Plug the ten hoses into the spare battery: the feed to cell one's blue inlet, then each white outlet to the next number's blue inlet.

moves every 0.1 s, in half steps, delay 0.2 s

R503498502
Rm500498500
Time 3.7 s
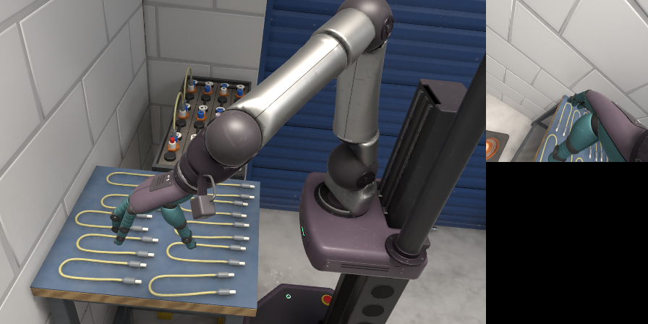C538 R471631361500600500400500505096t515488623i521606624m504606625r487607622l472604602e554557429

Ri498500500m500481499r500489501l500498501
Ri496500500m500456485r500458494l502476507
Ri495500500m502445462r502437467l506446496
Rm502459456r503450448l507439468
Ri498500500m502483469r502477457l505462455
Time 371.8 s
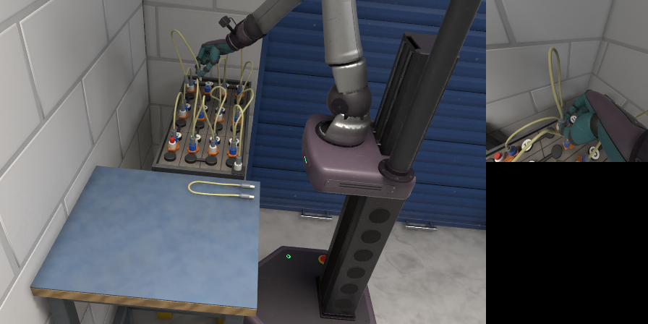C538 R474650560460584465435500576001t516536624i516560625m507545563r490543556l478541551e550545508

R503614542502514501500
R501606528500514497500
R500588513498512496500
R499566504498510496500
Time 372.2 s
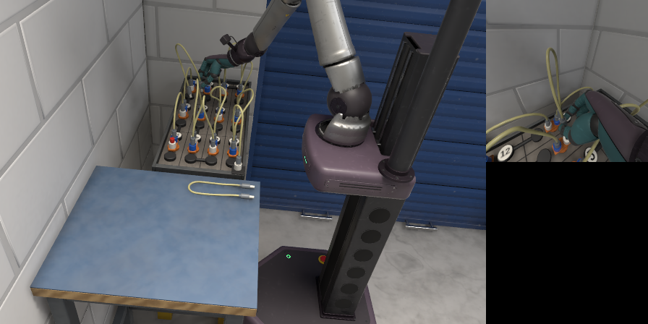C538 R474666568455584469440497580001t516536624i516560625m507545563r490543556l478541551e541554520

R498544499498506496500
hold
R501510498
R502504497500502500500
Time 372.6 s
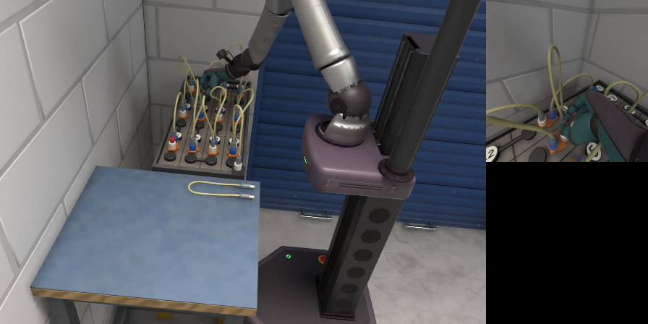C538 R474677570455584470444499583001t516536624i516560625m507545563r490543556l478541551e534560524

hold
hold
hold
R503498500
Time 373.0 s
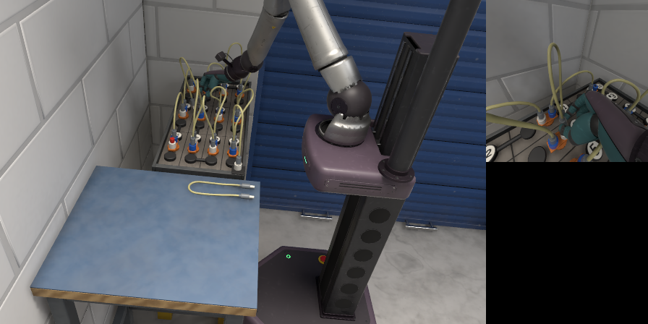C538 R474679570456585471445500583001t516536624i516560625m507545563r490543556l478541551e533561524

R503500500502500501500
R504504498505498504500
R505508496506498505500
R505510496508498506500
R507510498
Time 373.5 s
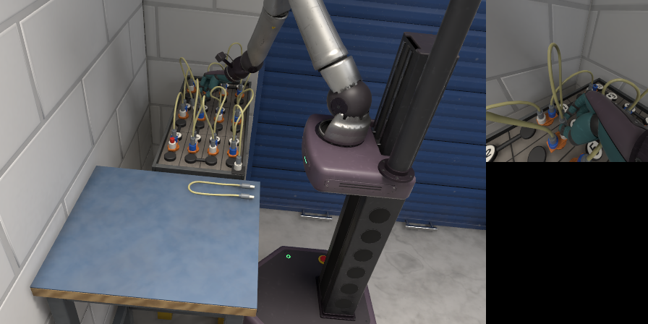C538 R474680570456585472445499583001t516536624i516560625m507545563r490543556l478541551e532561524

R504510498
R507510500
R510508503
R512504504
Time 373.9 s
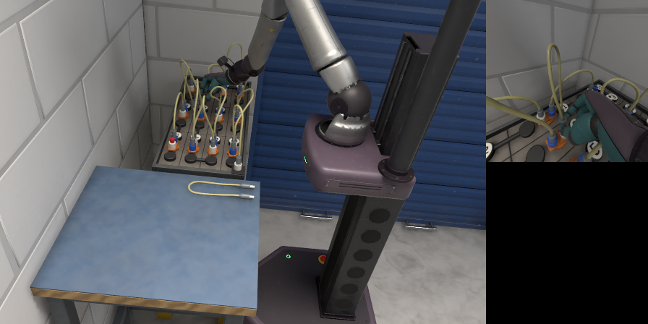C538 R475681570455585474444495583001t516536624i516560625m507545563r490543556l478541551e531563524

hold
R508502503
hold
hold
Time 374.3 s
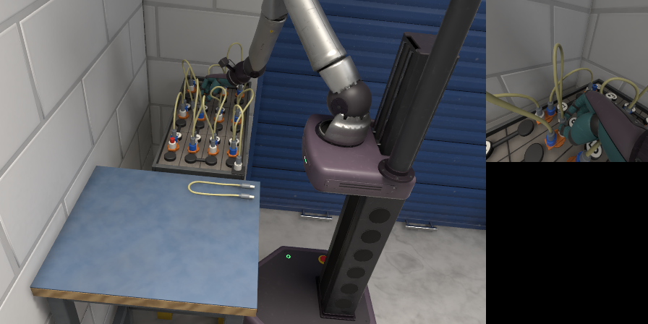C538 R475682570454585474444495582001t517536624i516560625m507545563r490543556l478541551e530563525

hold
hold
hold
hold
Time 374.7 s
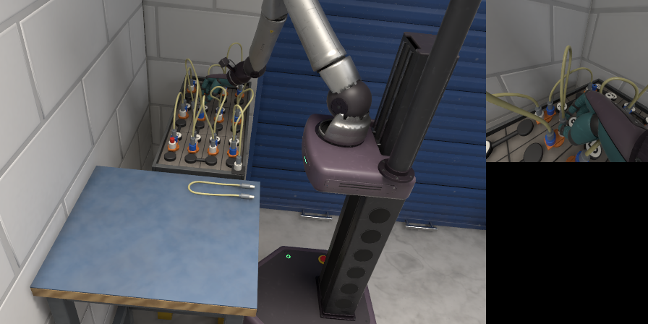C538 R476682570454585474444495582001t517536624i516560625m507545563r490543556l478541551e530563525

hold
hold
R504502501
R504506501
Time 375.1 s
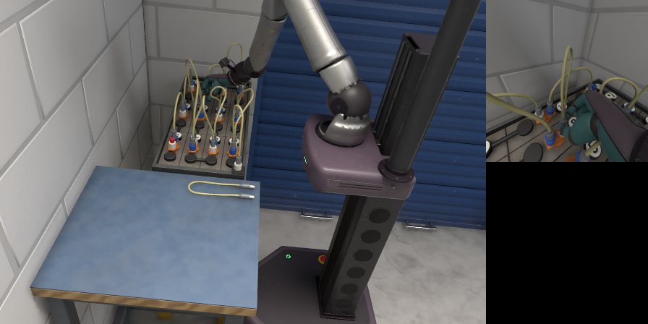C538 R476682570454585474444495582001t517536624i516560625m507545563r490543556l478541551e530563525

R506512499
R506514499
R504518498
R504520498
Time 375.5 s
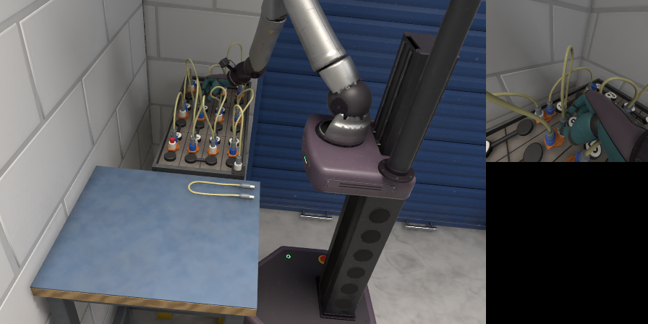C538 R476683571454585474444495583001t517536624i516560625m507545563r490543556l478542551e530564525

hold
R504516498
hold
hold
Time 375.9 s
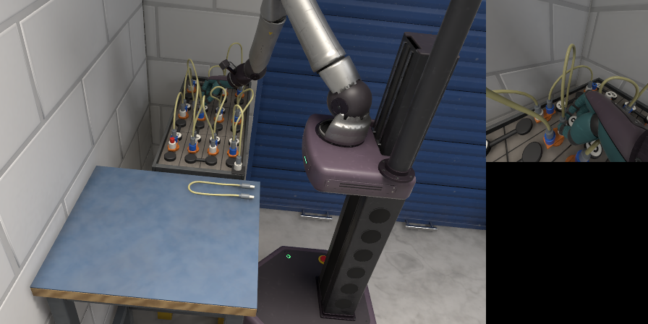C538 R476684571454585474444494582001t519536624i516560625m507545563r490544556l478542551e529565526

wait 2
R503502500t498515495i503485495m499500501r500499501l500500501
R500494503498500499500t497506498i501492498m499499505r500498503l501499503
R498484503496500499500t496497500i500501500m499499510r500499505l501498507
R495474504494500498500t496494500i499504500m500500506r500498506l500498505
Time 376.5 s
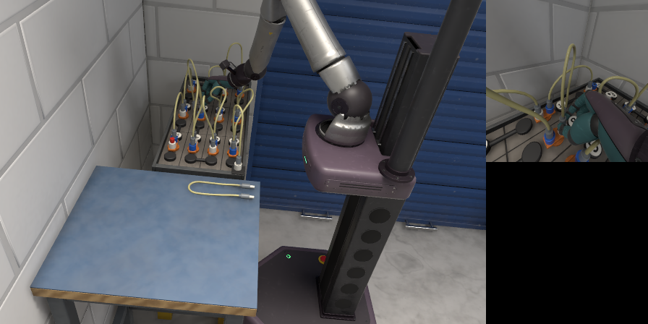C538 R476684571454585474444494582001t519536624i516560625m506545563r490543556l478542551e529565526

R493468502492500497500t496494500m500500503
R495466504492500497500t498495500m500500502r500500502l500499503
R496476502t499498500m500499503r500500502l500500504
R499484502497500498500m500500502l500500504
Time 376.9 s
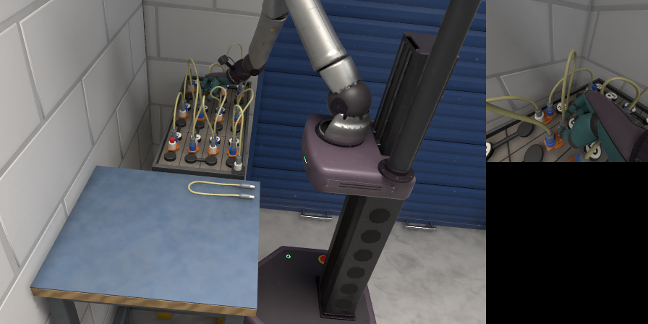C538 R475681571455585472444497583008t515531624i516563625m506544571r490541562l478540556e531563525

Rt501501500m500500502r500500502l500500504
Rr500500502
hold
hold
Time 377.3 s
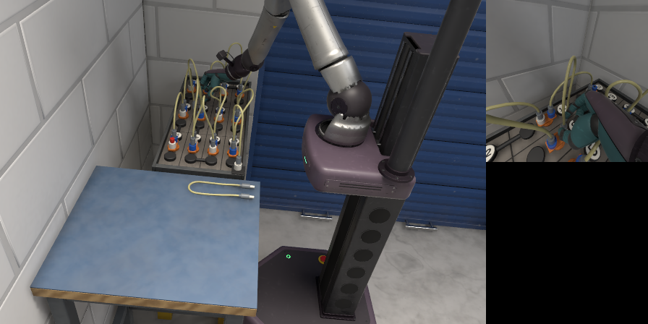C538 R475679571456585470444500583010t515529624i515564625m506543574r490541565l479539561e533561524

R504498501t500504500i500496500l500500499
Rl500500498
Ri501495500
Rt500503500i501495500
Rt500503500i501495500
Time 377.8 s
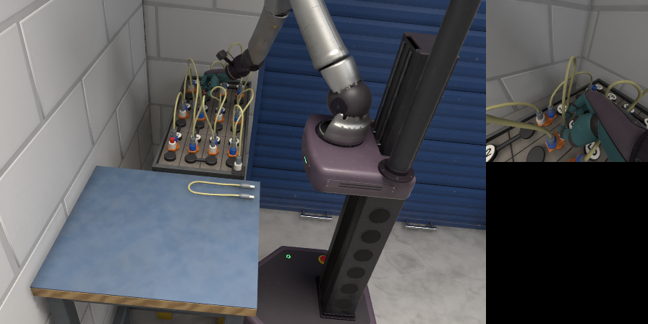C538 R475678571456585470444500583005t515532624i515562625m506543574r490541566l479539561e533561524

R503500500t500503500i500495500
R503504500t500503500i500495500
R504510498t499503500i500495500
R507518498t499500500i500498499
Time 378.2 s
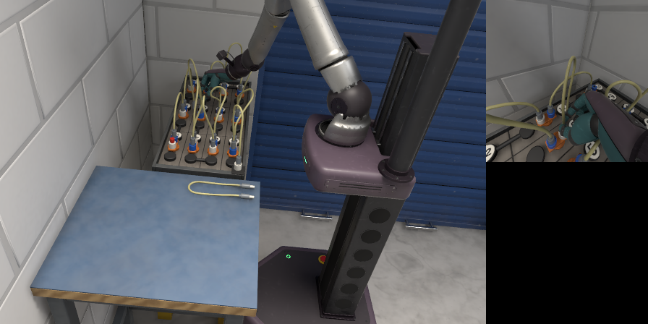C538 R475678571456585470444500583000t515536624i516556626m506543574r490541566l479539560e533561524

R507526498t500508497i502490496m500500499r500500499l500501499
R507532498t501517494i503481492m500500497r500500497l500500497
R506536495t501523492i504478490l501500497e487522520
R508540493t501524492m500500497r500500497l501500497e486522519
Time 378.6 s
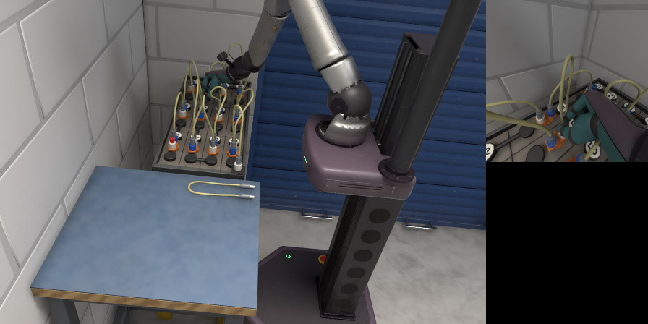C538 R475680571456585471444499583000t516534624i517552626m506543574r490541565l479539559e533561525

R508542493m500500497r500500497l501501497
Ri504477490m500500497
Rm500500497r499500497l500500498
R504522495m500500497r499500497l500500498
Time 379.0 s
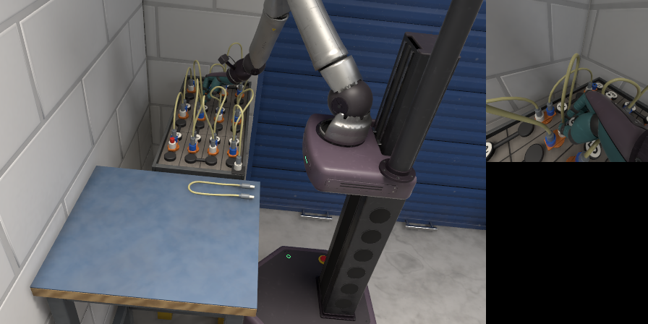C538 R475681571455584471444499583000t517537624i517554626m506543570r491541562l479539556e532563527

R502510497
R501502498m500500497r500501498l500501498
R500494500
hold
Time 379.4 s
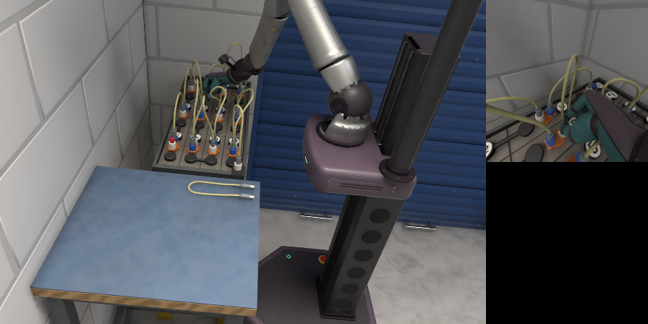C538 R476681571455585471444499583000t516537624i516554626m506543566r490540558l479540553e532563527

Rm500501498r500501499l500501499
R502496501
hold
Rm500501499r500501499
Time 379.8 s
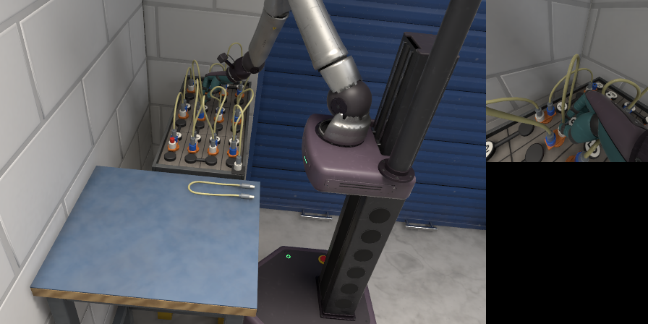C538 R475681571457585470444500583000t516537624i516554626m506544564r490542557l478541551e533562526

hold
R503496500
R503490500501498498500t501515495i503485494m500499503r500500502l500499501
R506482499501496496500t500502498i501499498m500499506r500499503l501498506
R506476499503492490500t499493500i499509499m500498508r500498508l500498505
R506474502505490486500t500491500i498511499m500500506r500499505l500499504
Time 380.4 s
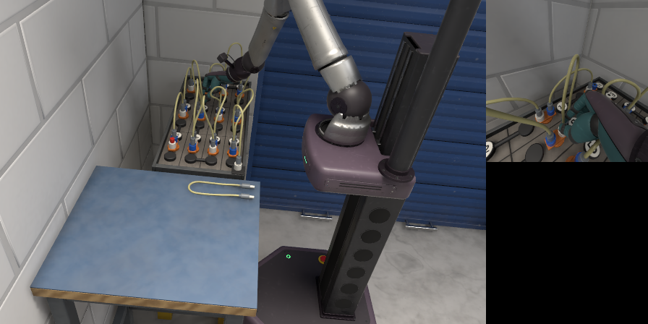C538 R475681571457585470443500582000t516537625i516554626m506545563r490543556l478541551e533562526

R505482506506486482500t500491500i498511499m500501504l500500503
R503492512507484480500t500496500i499505500m500500502r500500502l500500503
R500502517506482479500i500501500m500500502l500500504
R496508522504482481500t500501500r500500502l500500505
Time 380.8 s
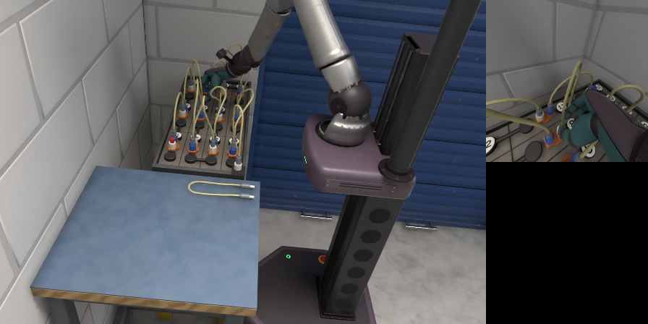C538 R476677571463588470440502580010t515529624i515564625m506544571r490541563l479539557e535559524

R491514526503480480500i500499500m500500502r500500502
R487520530500478480500
R483524532497476480500r500499501
R480528530493476482500
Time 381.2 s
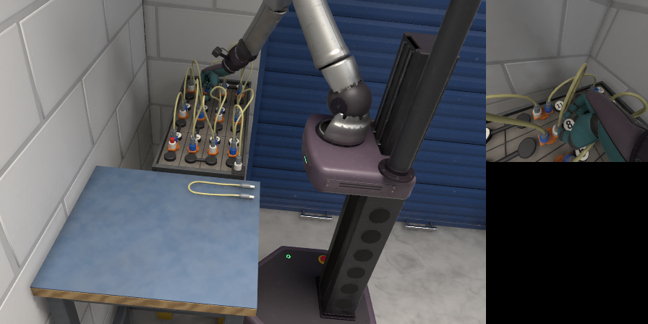C538 R476678573475592470434506575011t515529624i515566625m506544573r490541566l479539561e534560524

R480528523488478486500
R482530517486480489500
R484534511483484492500l500500499
R486536505482486494500
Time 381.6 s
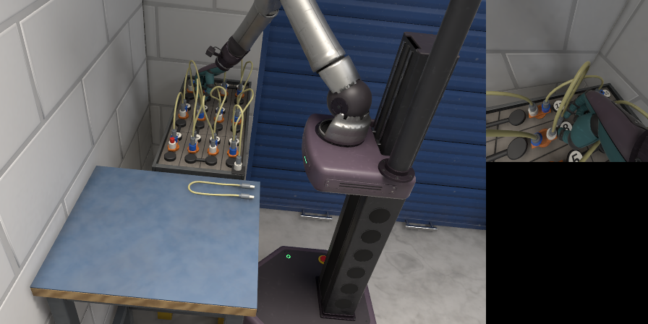C538 R473682577487593466426514566011t515529624i515565625m506544574r490540567l479539562e528566526

R489536502484490498500l500500499
R493532500486494499500l500500499
hold
hold
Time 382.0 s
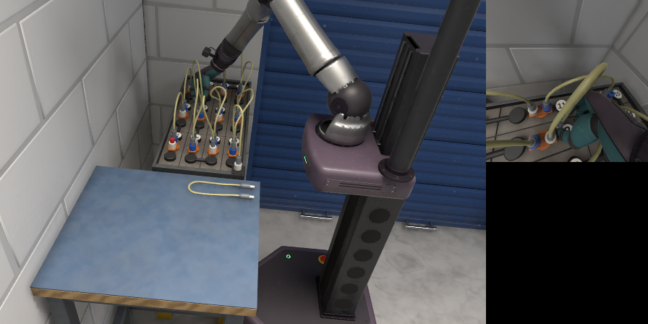C538 R471687579493590457422522559011t515529624i515565625m506544574r491540566l479539561e524573530

R501504498l500501499
hold
R501500498
hold
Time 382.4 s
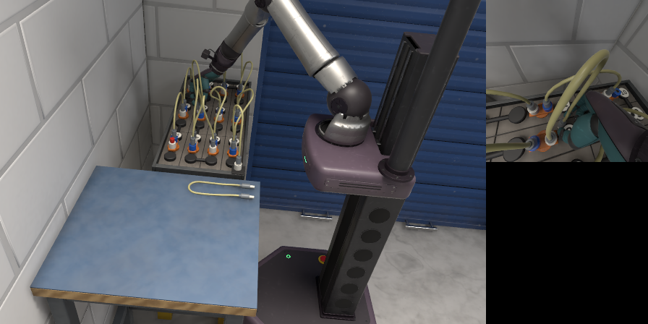C538 R470690578494588454422524557011t515529624i515565625m506544574r491540566l479539560e523575533

R501498498500498500500t500504500i500496500
R501498498498496503500l500499500
R500498497498492506500t500504500i500496500
Rt500504500i500496500
Ri500496500
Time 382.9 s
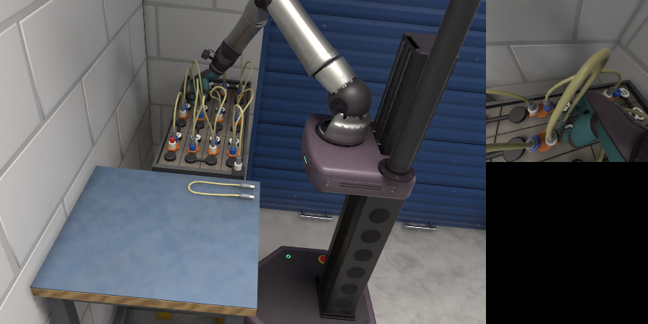C538 R470690578494588454422524557008t515531624i515563625m506544574r491540566l479540559e523576533

Rt500499500i500499500
Rt500506498i501493498m500500499r500500499
Rt501513496i502488496m500500497r500500497l500500498
Rt502517494i503484494
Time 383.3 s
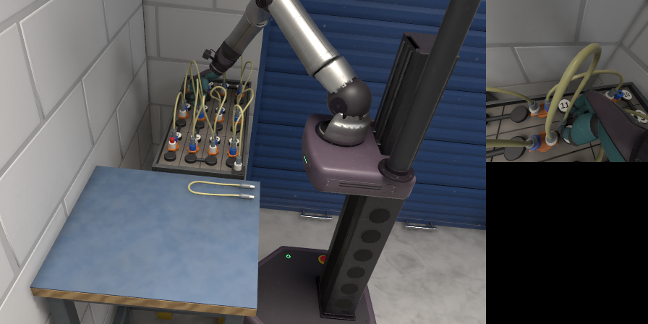C538 R470690578493588453419523554004t515533625i515560626m506544574r491540566l479539559e524576534

Rt502516495m500500497r500500497l501500497
Rm500500497r500500497
Rm500500497l501501498
Rm500500497r499500497l500500498
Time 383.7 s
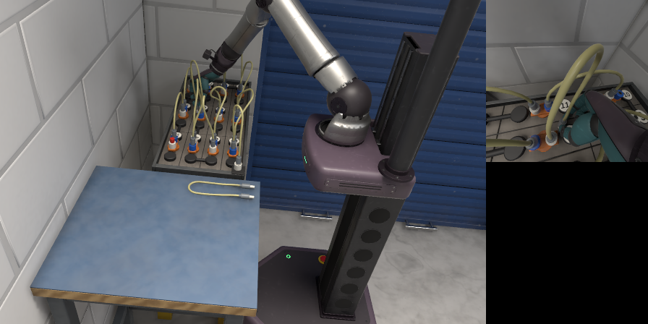C538 R470690578493588453419523554001t515535624i516559625m506544571r491540563l479539557e524576534

hold
Rm500500497r500500497l500500498
R502500497
Rm500500497r500501498l500501498
hold
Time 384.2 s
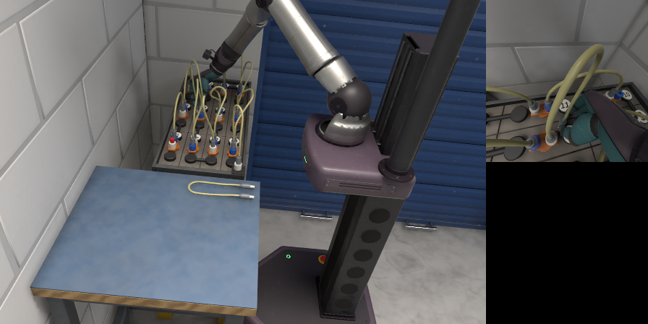C538 R470690578493588453419523554001t515535624i516559625m507544567r490539559l479539553e524576534

Rm500500497r499501499l500501499
hold
hold
R501486498503500502500t502518494i503483493m500501500r500501499l500501499
R501472498509502504500i503482493
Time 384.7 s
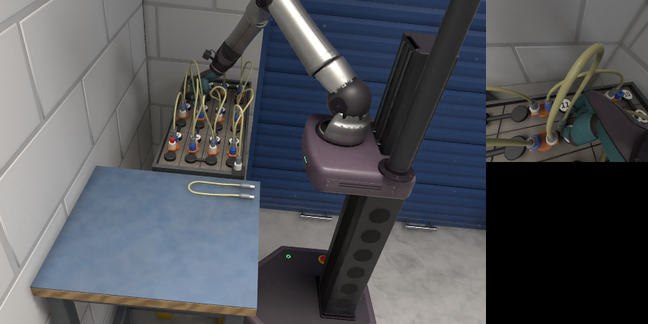C538 R470690578493588453419523554001t515535624i516559625m507544563r490540557l479541552e524576534

R502454497517502508500r500502499
R502444497521502508500t502518493
R502436497526502509500
R502432497527502511500r500501499
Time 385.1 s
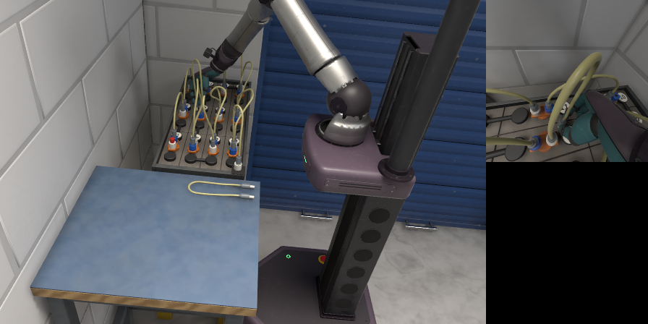C538 R470686578491590457419518556001t515535624i518559625m507545563r490542556l478541551e525573533

R501432498524502511500i501481492
R500430503521500508500
R500430507515496506500
R498430513511492506500
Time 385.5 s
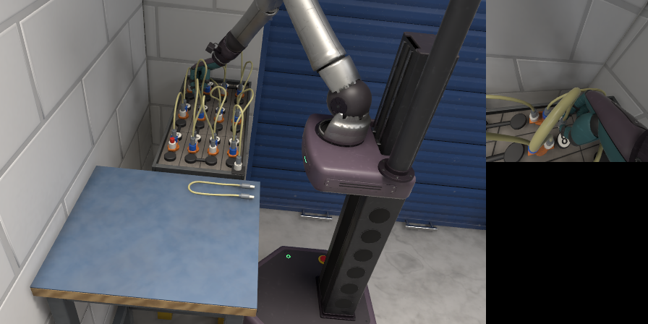C538 R470676578486594470419506558001t514536624i516559625m507545563r490543556l478541551e531564527

R498430516506488505500
R497430518503486502500
R497430520502486501500
R497432520500486500500e500494487
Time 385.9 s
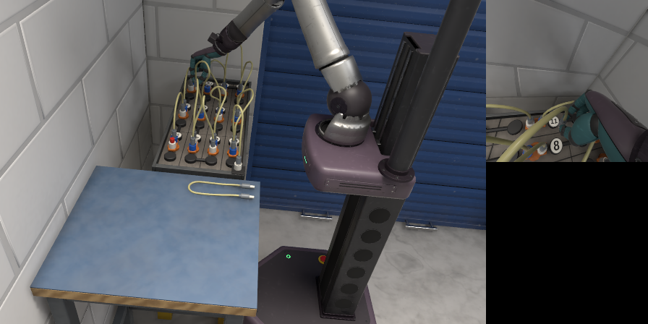C538 R469667580484595475417501556001t514536624i516559625m507545563r490543556l478541550e535559524

R497442518500488500500
R498454513500490500500
R498470506
hold
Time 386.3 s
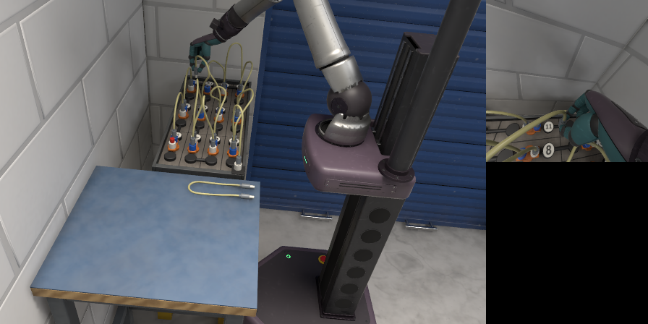C538 R468656584486596474413500549001t514536624i516559625m507545563r490543556l478541550e535558522

hold
hold
hold
R498496509501498498500
R497496518504496498500
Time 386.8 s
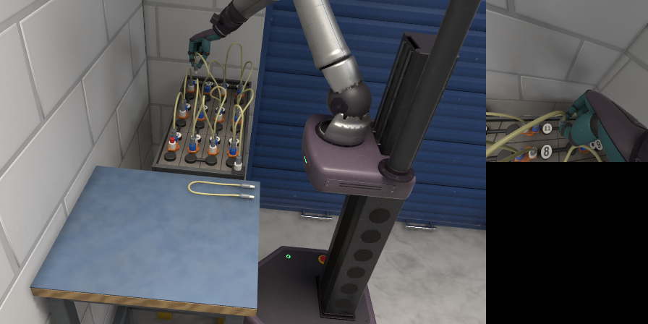C538 R468654584486596474412500548001t514536624i516559625m507545563r490543556l478541550e535558522

R494496528505494496500
R495498534505492496500
R498502536502488497500
R500506540501484496500
